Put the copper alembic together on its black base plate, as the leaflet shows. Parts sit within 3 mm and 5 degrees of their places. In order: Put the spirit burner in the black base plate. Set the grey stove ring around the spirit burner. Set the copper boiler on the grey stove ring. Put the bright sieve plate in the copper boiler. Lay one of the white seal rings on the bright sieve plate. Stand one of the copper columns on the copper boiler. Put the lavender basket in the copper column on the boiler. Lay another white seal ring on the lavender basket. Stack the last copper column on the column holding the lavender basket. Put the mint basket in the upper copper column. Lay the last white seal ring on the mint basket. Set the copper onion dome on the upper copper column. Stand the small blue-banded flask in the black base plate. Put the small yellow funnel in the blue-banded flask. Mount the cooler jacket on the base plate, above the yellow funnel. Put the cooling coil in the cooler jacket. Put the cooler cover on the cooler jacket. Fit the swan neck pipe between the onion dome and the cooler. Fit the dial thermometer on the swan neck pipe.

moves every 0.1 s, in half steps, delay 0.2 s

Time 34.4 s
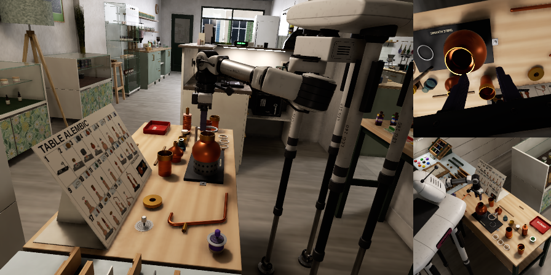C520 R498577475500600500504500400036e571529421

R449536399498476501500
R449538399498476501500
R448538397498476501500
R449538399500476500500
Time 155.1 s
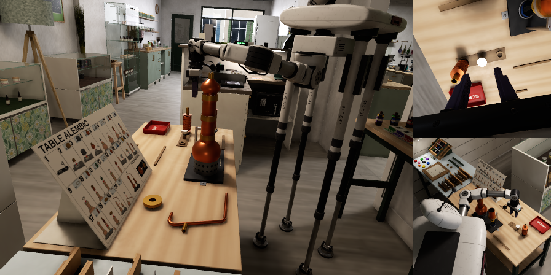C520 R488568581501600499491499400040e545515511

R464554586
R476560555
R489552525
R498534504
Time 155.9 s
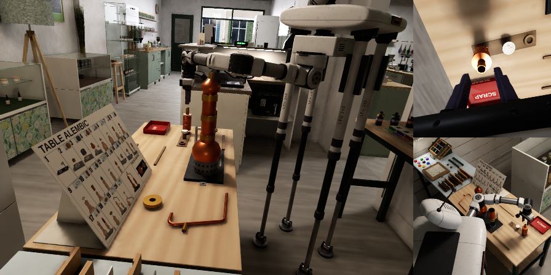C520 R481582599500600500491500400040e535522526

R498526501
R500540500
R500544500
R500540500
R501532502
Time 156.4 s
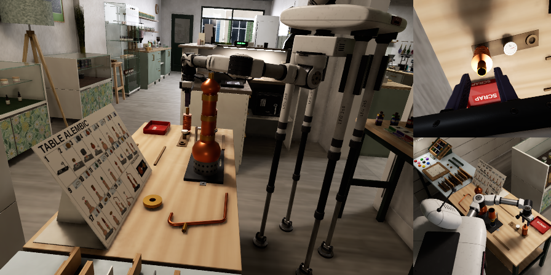C520 R481588599500600499491500400040e535525526

R500518500
hold
hold
R500500500500500500470
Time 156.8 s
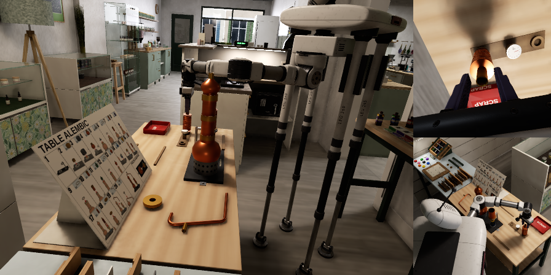C520 R481593599500600499491500400040e534527526

hold
hold
hold
hold
hold
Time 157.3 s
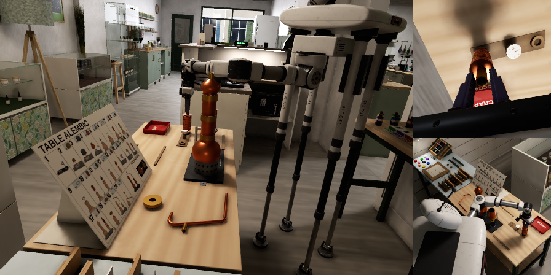C520 R481593599500600499491500400018e534528526

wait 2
R500478500
R500452497
R507422483
R516408464
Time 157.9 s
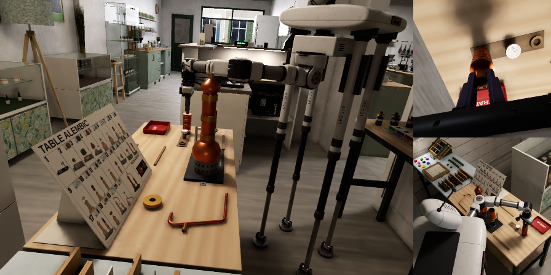C520 R481589599500600500491500400017e535525526

R525406440
R532418422
R537428411
R539428410
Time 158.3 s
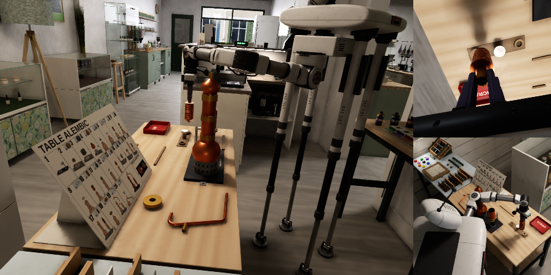C520 R485572589500600500491500400017e541516517

R539428410
R537428409
R537428409
R537428409
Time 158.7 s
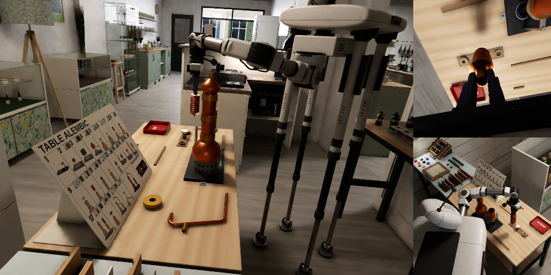C520 R492557571500600500491500400017e553510503

R539428410
R539430410
R539430410
R537430409
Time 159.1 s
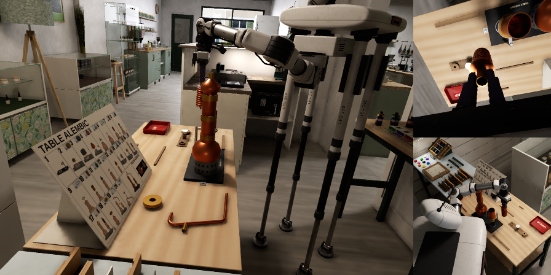C520 R500543552500600500491500400017e566505493

R539442410
R536464414
R524500441
R512528472
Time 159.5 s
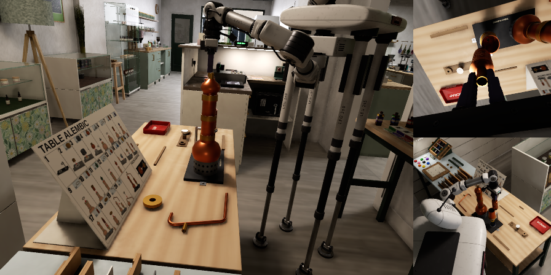C520 R507532534500600500491500400017e579502486

R501530494
R500514500
hold
hold
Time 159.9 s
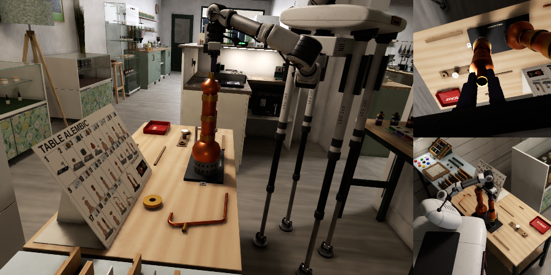C520 R508536531501600500491500400017e581505484

hold
R498506501
R498514501
R498520501
R500524500
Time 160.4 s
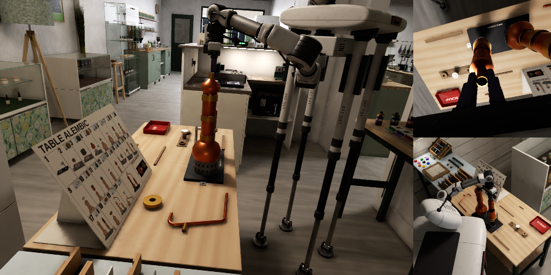C520 R508537531501600500491500400017e581505484

R500530500
R500538500
R500548500
R501558502
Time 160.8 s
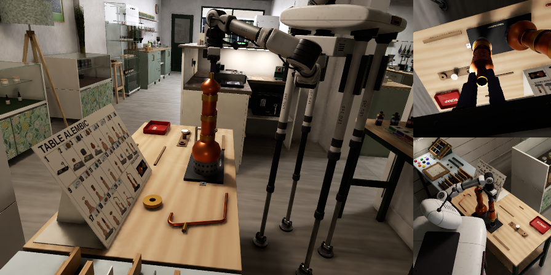C520 R508542531501600500491500400017e581509482

R500560500
R502562499
R500560500
R501558502
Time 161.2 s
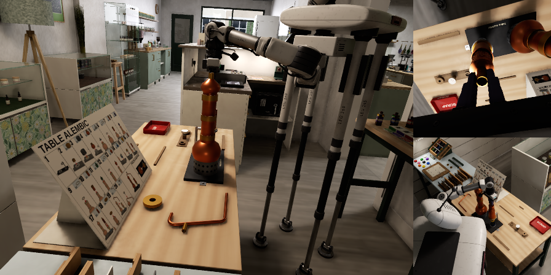C520 R508554531501600500491500400017e582515481

R500548500
R500540500
R500530500
R500524500500500500517
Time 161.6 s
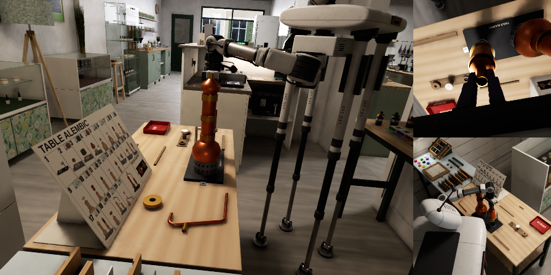C520 R508565531501600500491500400017e582520479

R500514500
hold
R500500500
hold
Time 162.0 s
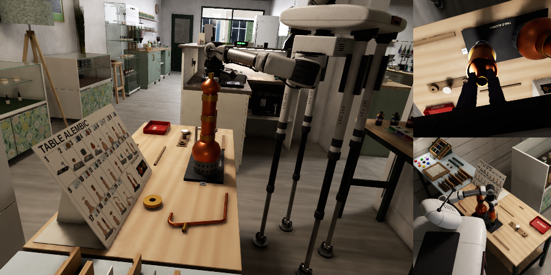C520 R508569531501600500491500400018e582521479

hold
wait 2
R500478500
R500454500500500500540
R500422500498500501540
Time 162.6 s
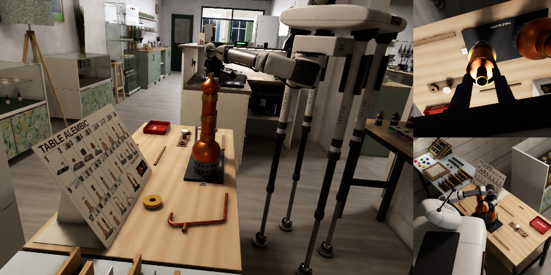C520 R508568531501600500491500400034e582521479

R500408500500500500540
R500414500500500500540
R500438500500500500529
R500468500
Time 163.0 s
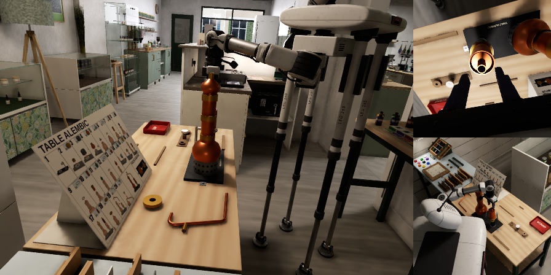C520 R508552531500600500491500400066e582513481

R500488500
hold
hold
hold
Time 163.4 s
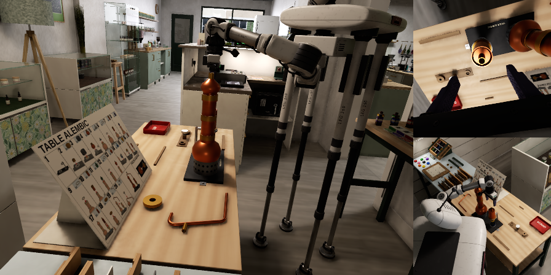C520 R508548531500600500491500400080e582511482

hold
B501502499
B503504496
R500500500 B506508493
B509512490
B512515488
B514518485
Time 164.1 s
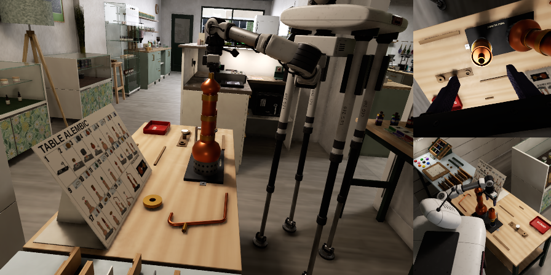C520 R508548530500600499490499401080e580511480

B517521482
B519525480
B521528478
B523530475
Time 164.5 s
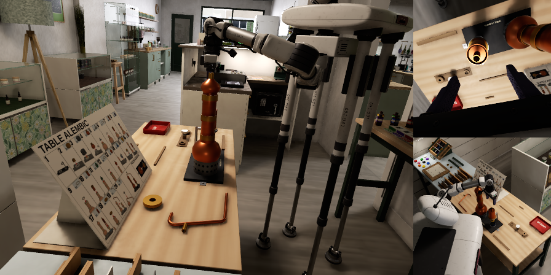C520 R505547528500600499486499401080e575511473

B526532472
B528535470
B529538469
B531540467
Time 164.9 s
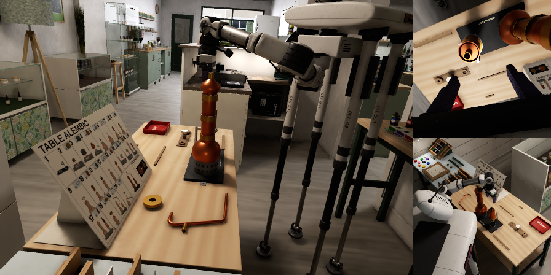C520 R501547524500600499479499402080e566511464

B533541466
B534542464
B535544463
B536545462
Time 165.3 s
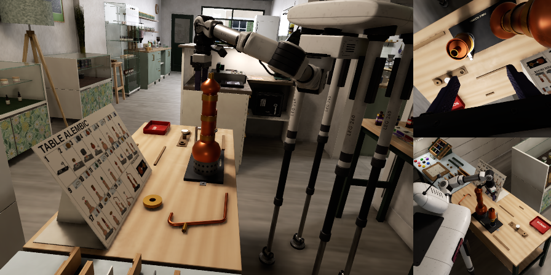C520 R495547518500600499470499405080e554511453

B538547461
B538547460
B539548460
B538548460
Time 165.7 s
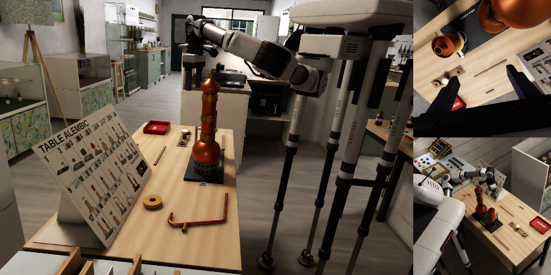C520 R488547513500600499460499409080e539511442

B538548460
B538547460
B538547460
B538547461
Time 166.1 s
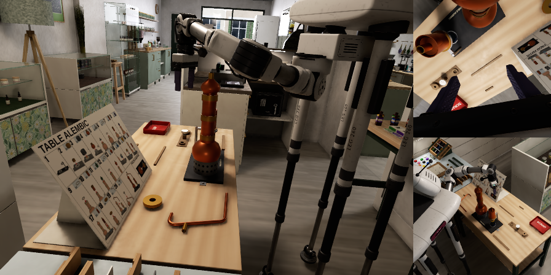C520 R478547509500600499448500414080e523511432

B537546461
B536544463
B534542464
B533541465
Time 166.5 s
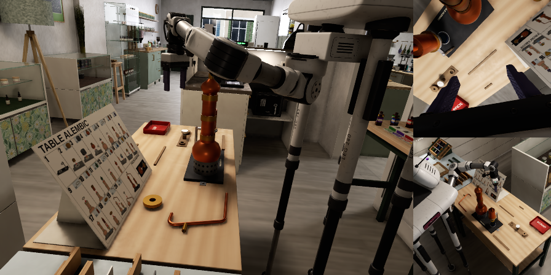C520 R471547506500600499440500420080e505511425

B531540467
B530538469
B528535471
B526533472
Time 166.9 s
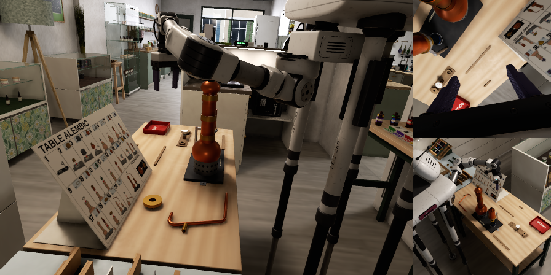C520 R463548504500600499433500426080e490511420

B523530474
B521528477
B519524480
B517522482
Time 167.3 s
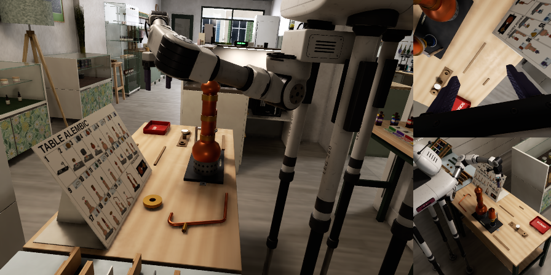C520 R457548503500600499428500431080e478511417

B514518485
B511515487
B509512490
B507509493
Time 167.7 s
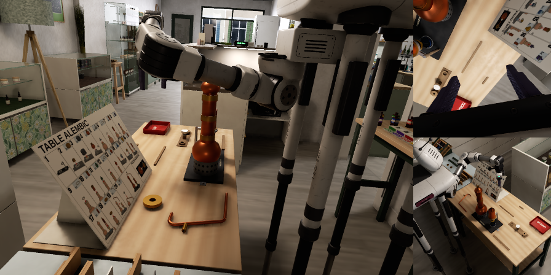C520 R452548502500600499424500435080e470511416

B504505496
hold
hold
hold
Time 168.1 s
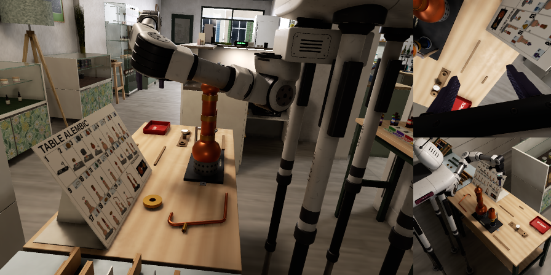C520 R451548502500600500423500436080e468511416

hold
R503514483500498500500
R505528466500496500500
R510548443500494500500e530498436
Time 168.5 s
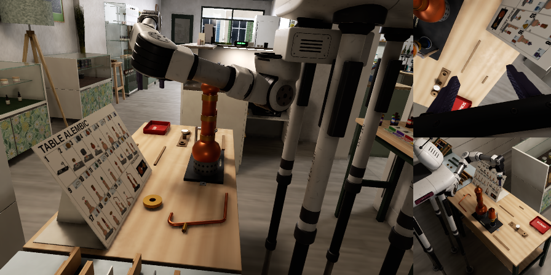C520 R451548502500600499423500436080e468511415

R513560426500492500500e541498421
R516568417500492500500e545514415
R515570415500490500500
R515572415500490500500
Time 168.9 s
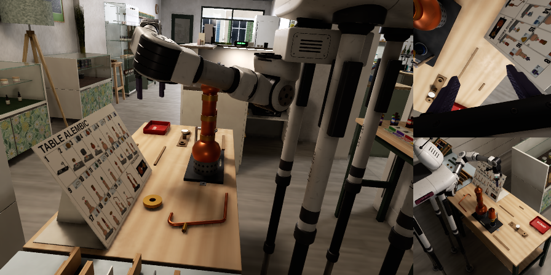C520 R453558490500600499426499432080e475513400

R516572414500490500500
R516572414500492500500
R515572412500490500500
R515570415500490500500
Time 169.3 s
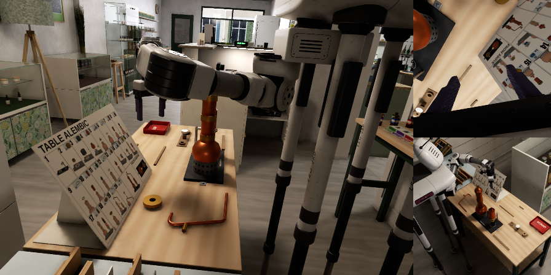C520 R456572473500600500431500428080e485521385

R515570415500490500500
R515570415500492500500
R516572414500490500500
R516572414499490498500
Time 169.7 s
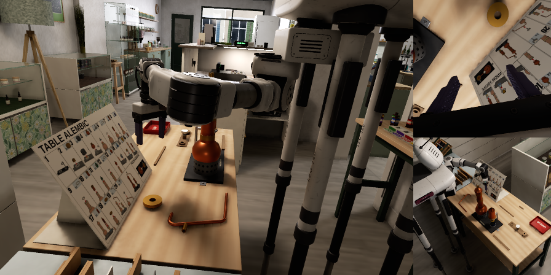C520 R459587456500600500436500423080e500529372

R514574418499490498500
R511580427498492501500
R509584444498494501500
R506574468
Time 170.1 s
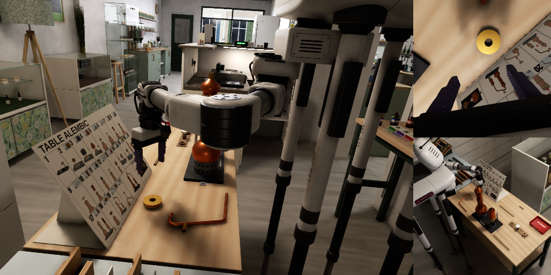C520 R462602439500600500441500419080e515536363

R502556486e510534500
R500530497e504522499
hold
R500500500
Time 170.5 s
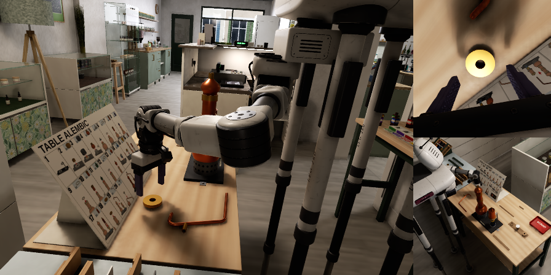C520 R463615433500600499443500418080e518542362

hold
hold
R502510499
R504520499
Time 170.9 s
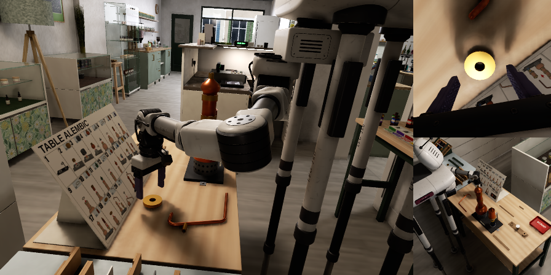C520 R463616433500600499443499418080e518542362

R506532501
R504536499
R503534500
R502526499
